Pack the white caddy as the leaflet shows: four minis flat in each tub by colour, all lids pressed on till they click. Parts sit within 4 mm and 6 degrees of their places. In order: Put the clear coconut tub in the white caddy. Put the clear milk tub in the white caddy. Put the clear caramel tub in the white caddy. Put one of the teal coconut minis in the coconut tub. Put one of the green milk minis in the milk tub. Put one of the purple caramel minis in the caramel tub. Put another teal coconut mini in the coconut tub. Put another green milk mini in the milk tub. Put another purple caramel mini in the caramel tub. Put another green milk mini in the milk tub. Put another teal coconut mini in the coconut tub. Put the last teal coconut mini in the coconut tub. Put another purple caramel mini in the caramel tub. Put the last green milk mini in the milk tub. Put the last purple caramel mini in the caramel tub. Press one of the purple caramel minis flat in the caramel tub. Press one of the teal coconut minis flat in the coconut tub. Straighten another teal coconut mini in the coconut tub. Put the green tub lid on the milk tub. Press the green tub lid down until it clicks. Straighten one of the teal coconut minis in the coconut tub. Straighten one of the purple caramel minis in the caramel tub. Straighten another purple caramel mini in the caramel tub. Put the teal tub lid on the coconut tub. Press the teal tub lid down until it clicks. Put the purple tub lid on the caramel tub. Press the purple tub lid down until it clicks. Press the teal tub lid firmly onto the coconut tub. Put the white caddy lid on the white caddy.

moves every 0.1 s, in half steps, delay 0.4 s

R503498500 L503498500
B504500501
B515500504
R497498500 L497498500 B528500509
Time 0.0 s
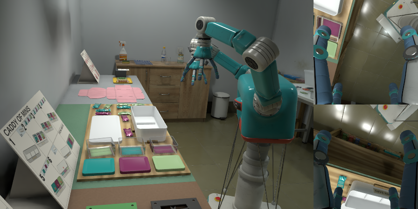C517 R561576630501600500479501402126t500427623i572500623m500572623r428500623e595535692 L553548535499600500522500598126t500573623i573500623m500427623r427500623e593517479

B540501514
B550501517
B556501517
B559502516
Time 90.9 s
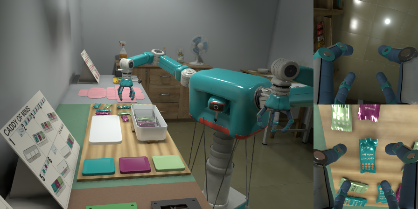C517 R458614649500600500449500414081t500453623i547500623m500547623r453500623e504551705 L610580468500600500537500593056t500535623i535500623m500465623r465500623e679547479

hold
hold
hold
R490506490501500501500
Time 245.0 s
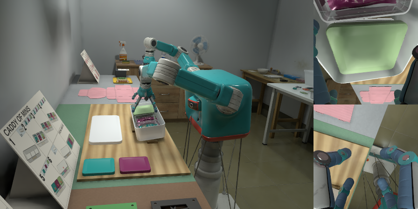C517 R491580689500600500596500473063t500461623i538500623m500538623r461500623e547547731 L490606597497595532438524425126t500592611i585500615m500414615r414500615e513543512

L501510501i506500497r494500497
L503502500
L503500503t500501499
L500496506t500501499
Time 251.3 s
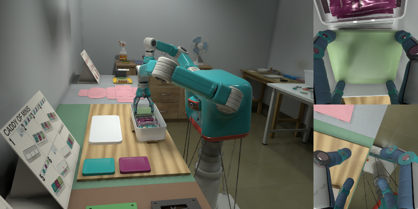C517 R491580689500600500596500473063t500461623i538500623m500538623r461500623e547547731 L488611598504600505438506421115t500564624i565500623m500436623r436500623e512544529

L506466483t500499500
L508478472
L507488479
hold
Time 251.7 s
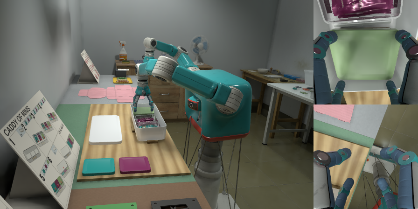C517 R491580689500600500596500473063t500461623i538500623m500538623r461500623e547547731 L488607598504600505438507422116t500565624i563500623m500436623r436500623e513543528

hold
hold
L500502506t500497500i497500500m500504500r504500500
L499504513t500494501i491500502m500509502r510500502
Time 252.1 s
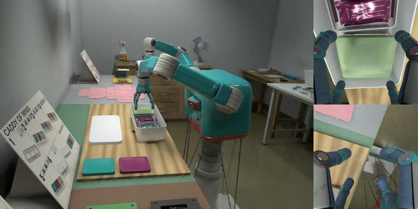C517 R491580689500600500596500473063t500461623i538500623m500538623r461500623e547547731 L489604593505600505438507422115t500564624i564500623m500436623r435500623e514539524

L497506514t500498500i498500500m500502500r503500500
L500508511499498499500t500494500i489500501m500510501r511500501
L501512507t500485500i477500500m500523500r523500500
L501518504500500500500t500500499i498500500m500502500r502500500
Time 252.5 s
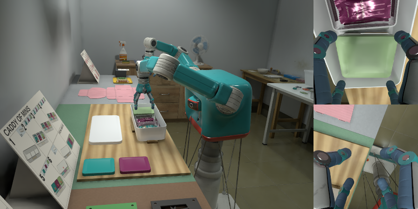C517 R491580689500600500596500473063t500461623i538500623m500538623r461500623e547547731 L489604594505600505438507422112t500562624i563500623m500437623r437500623e514540524

L501522501t500506499i509500499m500492499r491500499
L503522500t500510499i515500498
L504516501m500491498
L501510501
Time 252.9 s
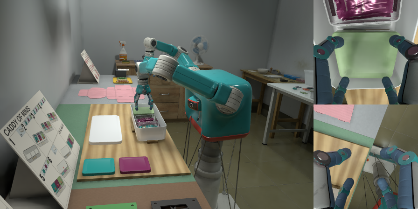C517 R491580689500600500596500473063t500461623i538500623m500538623r461500623e547547731 L489607596505600505439507421086t500552624i547500625m500452625r453500625e513541527

hold
L503506500i502500500
Li502500500r497500499
Li503500500
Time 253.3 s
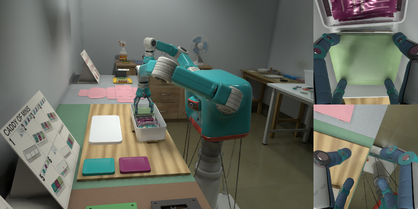C517 R491580689500600500596500473063t500461623i538500623m500538623r461500623e547547731 L489611597505600505439507421107t500561623i559500623m500440624r441500624e512543527

L504506499r496500499
hold
L504504499500498500500i504500500
hold
L504496499t500499500i505500500r498500500
L503488500
L499472499i502500500r501500500
L499460496i499500500
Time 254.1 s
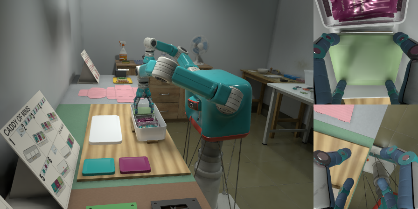C517 R491580689500600500596500473063t500461623i538500623m500538623r461500623e547547731 L489611596505600505439507421108t500561623i559500623m500439623r439500623e512543528

L501464484500502500500i498500500
L503476475i498500500
L501486482
Li499500500
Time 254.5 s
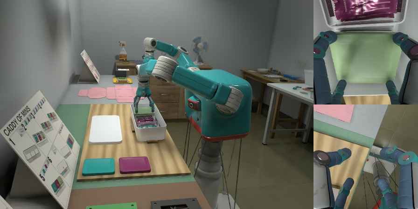C517 R491580689500600500596500473063t500461623i538500623m500538623r461500623e547547731 L489609596505600505440507421107t500560623i563500623m500439623r437500623e513542527

hold
hold
L500502508
L501508518503502500500
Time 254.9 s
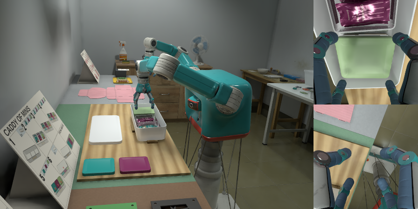C517 R491580689500600500596500473063t500461623i538500623m500538623r461500623e547547731 L489603592505600505439507421107t500560623i561500623m500439623r438500623e514539523

L501510521
L500510520
L501516513
L503520506
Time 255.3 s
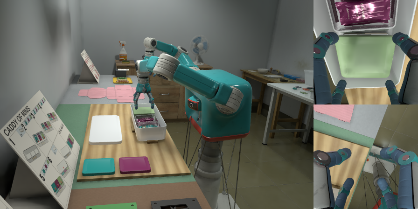C517 R491580689500600500596500473063t500461623i538500623m500538623r461500623e547547731 L489604594505600505439507421107t500560623i561500623m500439623r439500623e514540524

L503520500
L503520500
L503516503
L501510501
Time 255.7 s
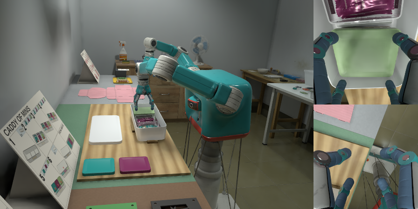C517 R491580689500600500596500473063t500461623i538500623m500538623r461500623e547547731 L489607597505600506438508422107t500560623i561500623m500439623r439500623e513542527

hold
hold
L500508503
hold
